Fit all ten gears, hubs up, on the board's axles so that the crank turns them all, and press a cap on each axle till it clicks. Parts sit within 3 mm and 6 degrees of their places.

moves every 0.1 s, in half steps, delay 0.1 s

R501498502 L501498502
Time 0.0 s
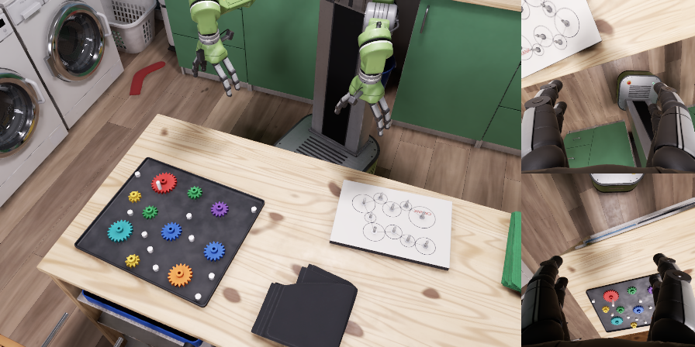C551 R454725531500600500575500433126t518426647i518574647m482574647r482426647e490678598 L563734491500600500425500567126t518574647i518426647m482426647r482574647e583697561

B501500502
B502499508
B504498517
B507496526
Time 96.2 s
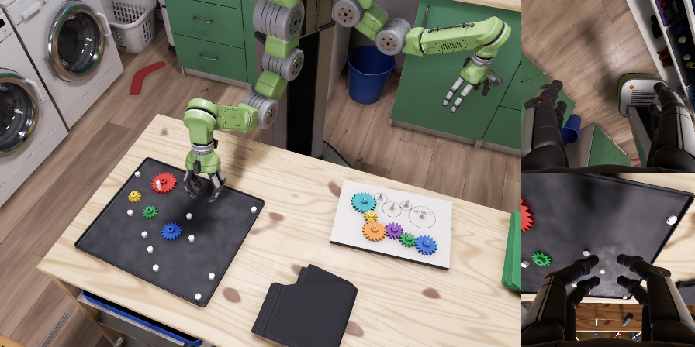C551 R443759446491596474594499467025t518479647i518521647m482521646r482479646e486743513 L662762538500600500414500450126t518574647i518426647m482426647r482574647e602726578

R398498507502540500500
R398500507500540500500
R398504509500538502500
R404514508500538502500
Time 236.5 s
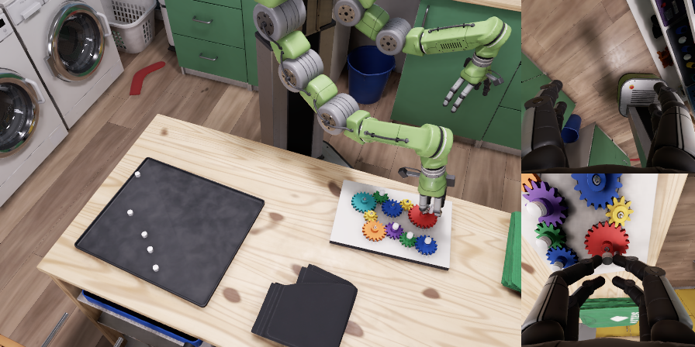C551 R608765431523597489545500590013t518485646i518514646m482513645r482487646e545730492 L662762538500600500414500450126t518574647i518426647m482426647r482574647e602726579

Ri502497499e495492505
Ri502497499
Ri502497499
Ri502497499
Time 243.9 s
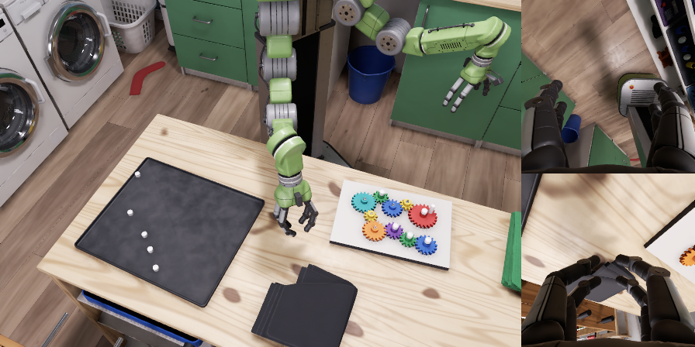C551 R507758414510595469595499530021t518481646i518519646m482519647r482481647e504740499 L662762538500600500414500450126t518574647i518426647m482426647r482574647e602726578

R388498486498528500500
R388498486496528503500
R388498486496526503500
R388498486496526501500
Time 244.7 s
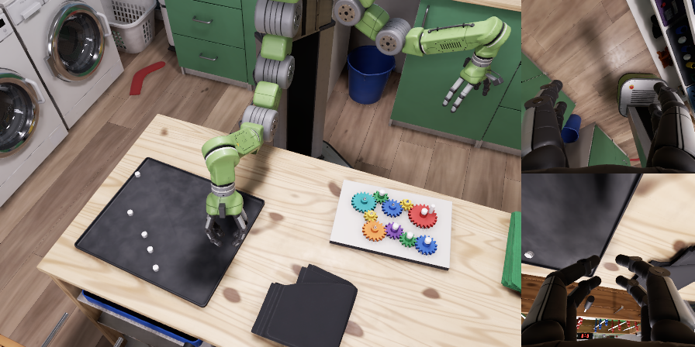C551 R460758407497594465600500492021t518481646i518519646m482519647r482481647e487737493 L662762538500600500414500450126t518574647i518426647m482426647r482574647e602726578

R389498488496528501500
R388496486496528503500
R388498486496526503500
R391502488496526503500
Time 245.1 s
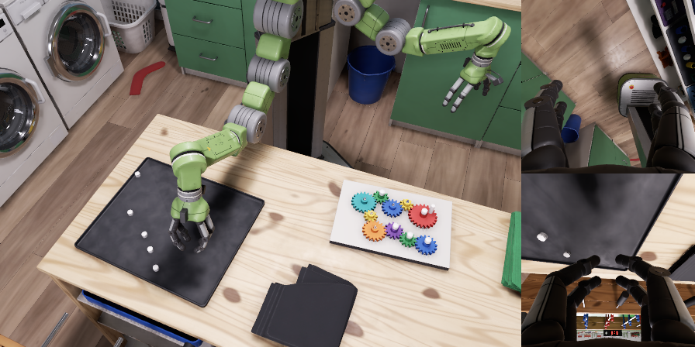C551 R437758404490593465596500473021t518481646i518519646m482519647r482481647e478732488 L662762538500600500414500450126t518574647i518426647m482426647r482574647e602726578

R395514489496526503500
R403528490496524503500
R424540492496518503500
R451548496498512502500
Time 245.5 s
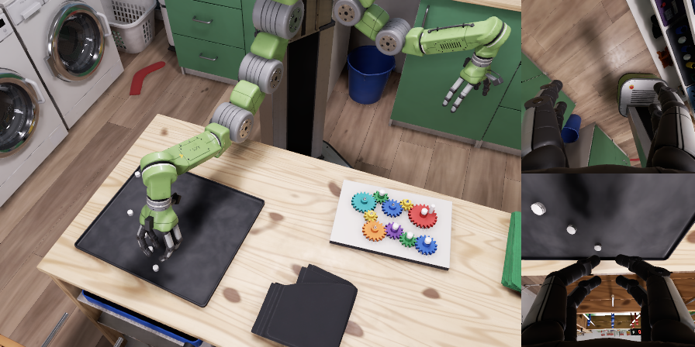C551 R415763402484593466590500457021t518481646i518519646m482519647r482481647e468726484 L662762538500600500414500450126t518574647i518426647m482426647r482574647e602726578

R475544498498508502500
R492532499
R500518502
hold
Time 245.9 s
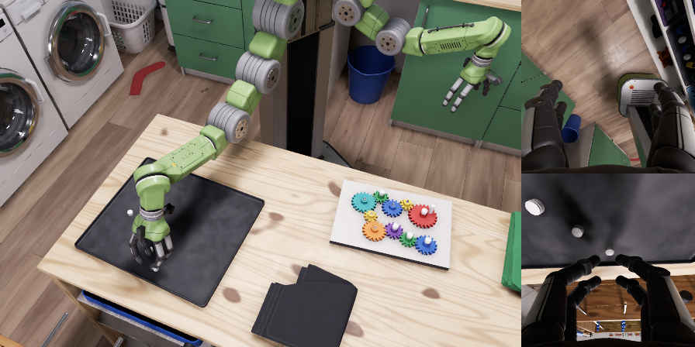C551 R410771401482592466588500453021t518481646i518519646m482519647r482481647e465725484 L662762538500600500414500450126t518574647i518426647m482426647r482574647e602726578

hold
hold
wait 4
R505498503
hold
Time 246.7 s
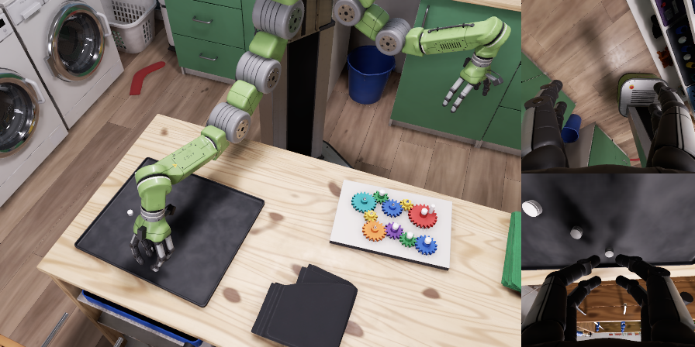C551 R410771401481592466588500453021t518481646i518519646m482519647r482481647e466726484 L662762538500600500414500450126t518574647i518426647m482426647r482574647e602726578

hold
R500496502
hold
R500498500
R494510489
R491524479
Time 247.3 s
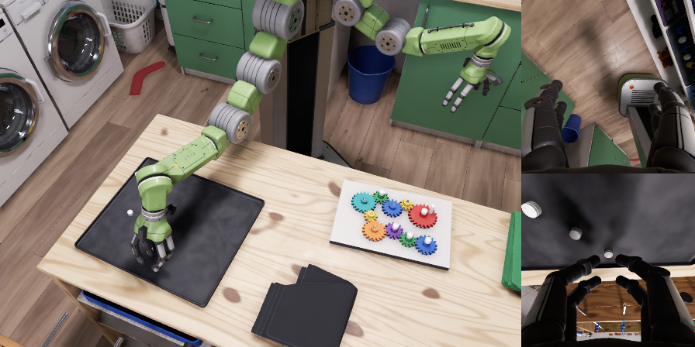C551 R410772401481592466588500453021t518481646i518519646m482519647r482481647e466726484 L662762538500600500414500450126t518574647i518426647m482426647r482574647e602726578

R491530481
R496528488t500502501i500499501m500497500r500503500
R500522498t500504501i500496501m500494500r500506500
R500516502t500505500
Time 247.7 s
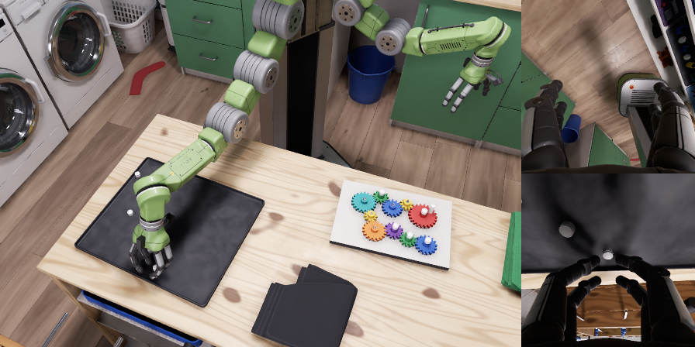C551 R409777397482592466588500453021t518482647i518518646m482519647r482481647e464723481 L662762538500600500414500450126t518574647i518426647m482426647r482574647e602726578

R501508504t500503499i500497499m500497499r500503499
Rt500504498i500495498m500496498r500504498
Rt501502500i500497500m500499500r500501500
Rt500502499i500497499m500497499r500503499
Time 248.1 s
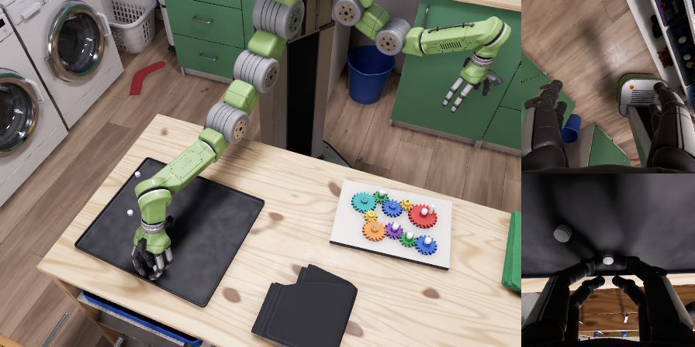C551 R409780397481592466588500453013t518486646i518515646m482513646r482487646e465723482 L662762538500600500414500450126t518574647i518426647m482426647r482574647e602726578

hold
R500500502
R500496502
R500494502
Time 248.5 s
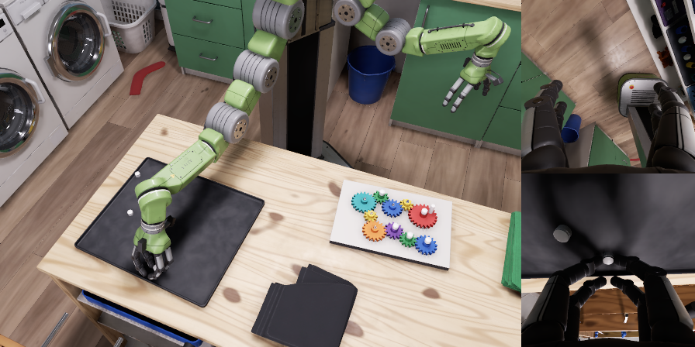C551 R409780397481592466588500453013t518486646i518515646m482510645r482490645e465723482 L662762538500600500414500450126t518574647i518426647m482426647r482574647e602726578

R500488502
R500480502
R502466502
R505452503
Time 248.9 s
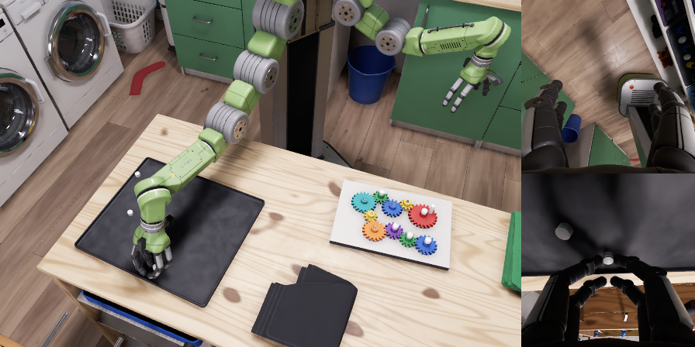C551 R409778397481592466588500453013t518486646i518515646m482510645r482490645e465723482 L662762538500600500414500450126t518574647i518426647m482426647r482574647e602726578

R511436506500498500500
R522426509500494500500
R541430514500492500500
R558444519500488500500
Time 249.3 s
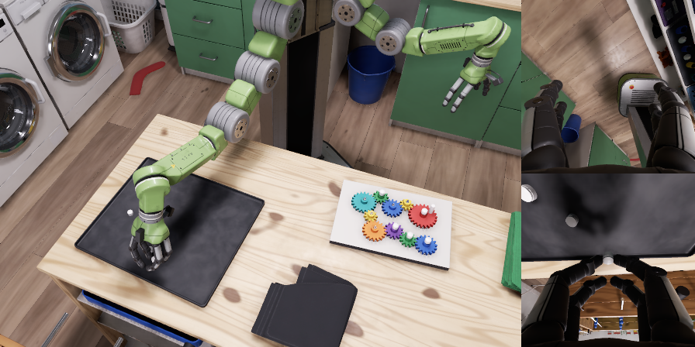C551 R411766398482592465589500454013t518486646i518515646m482510645r482490645e465723482 L662762538500600500414500450126t518574647i518426647m482426647r482574647e602726578

R573462522502486498500
R577476524502484498500
R581488523502484498500
R581496525500484500500
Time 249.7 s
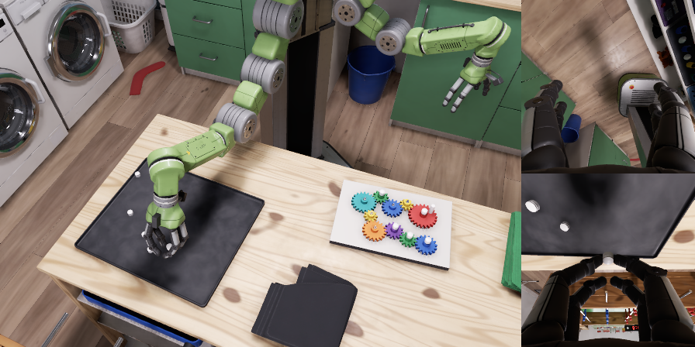C551 R424758401485592464593500463013t518486646i518515646m482510645r482490645e471728485 L662762538500600500414500450126t518574647i518426647m482426647r482574647e602726578

R581498525500484500500
R583500527502484498500
R583498527502482498500
R583500527502482500500
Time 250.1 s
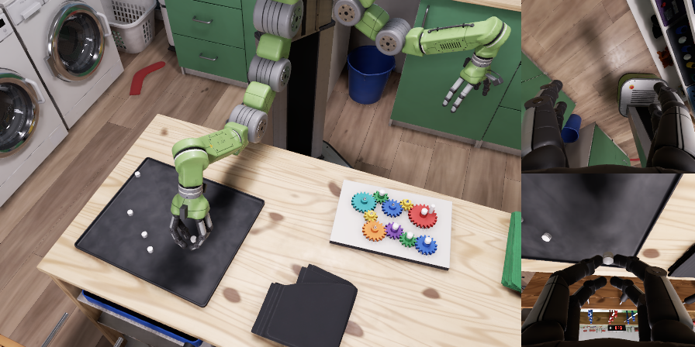C551 R441757406489592462596500473013t518486646i518515646m482510645r482490645e479734491 L662762538500600500414500450126t518574647i518426647m482426647r482574647e602726578

R581500525500484500500
R581500525500484498500
R583500527502482498500
R581498525502482500500
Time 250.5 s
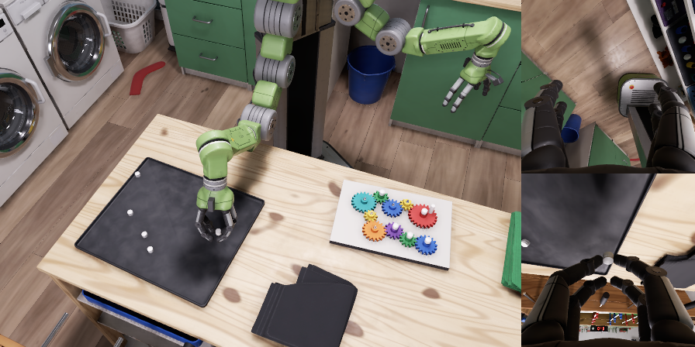C551 R458757411493592461599500484013t518486646i518515646m482510645r482490645e487739497 L662762538500600500414500450126t518574647i518426647m482426647r482574647e602726578

R581498525502484500500
R581500525500484500500
R581500527500484498500
R581500527500484498500
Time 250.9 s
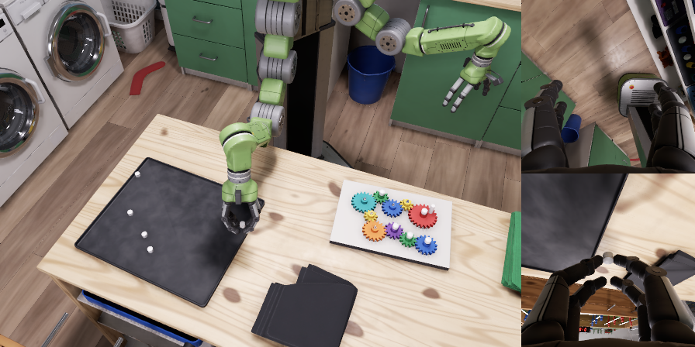C551 R475757416498592461600501496013t518486646i518515646m482510645r482490645e494742502 L662762538500600500414500450126t518574647i518426647m482426647r482574647e602726578

R581498525502484498500
R581500525502482500500
R579500525500482500500
R580500527500484498500
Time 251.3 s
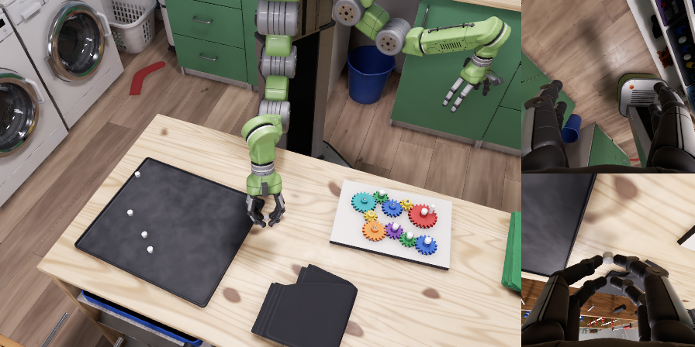C551 R492757421502592461600501508013t518486646i518515646m482510645r482490645e499744508 L662762538500600500414500450126t518574647i518426647m482426647r482574647e602726578

R579498525500484498500
R579498525502484500500
R579500525502484500500
R581498525500484498500
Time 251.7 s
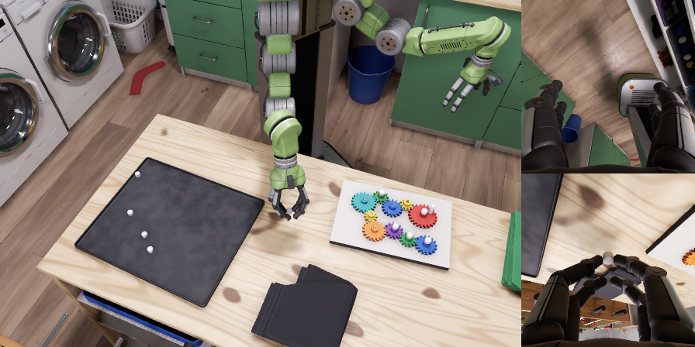C551 R508757426507592462598501519013t518486646i518515646m482510645r482490645e504745512 L662762538500600500414500450126t518574647i518426647m482426647r482574647e602726578

R579498525500484498500
R580498527500482498500
R580500527500482498500
R580500527500484500500
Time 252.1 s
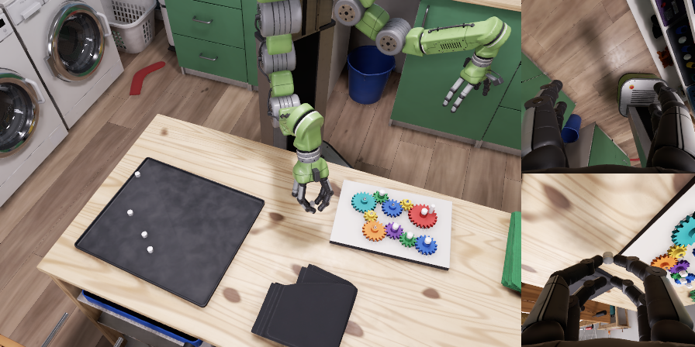C551 R525757431511592463595501530013t518486646i518515646m482510645r482490645e508746515 L662762538500600500414500450126t518574647i518426647m482426647r482574647e602726578

R579498525500484500500
R579498525502484498500
R577500526502484498500
R577504526500484498500
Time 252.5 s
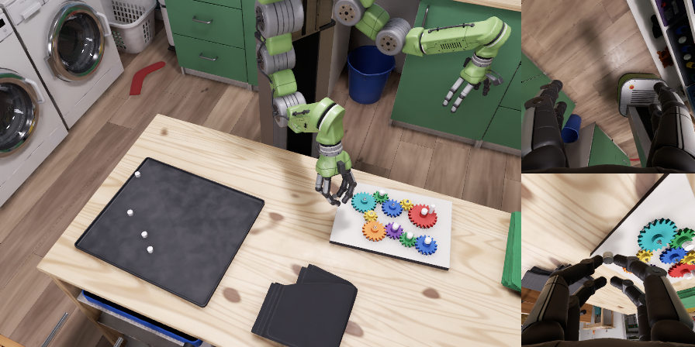C551 R542757436515592464591501541013t518486646i518515646m482510645r482490645e511746516 L662762538500600500414500450126t518574647i518426647m482426647r482574647e602726578

R577508526500482498500
R575514526500484498500
R564522522500486500500
R547530517500490500500
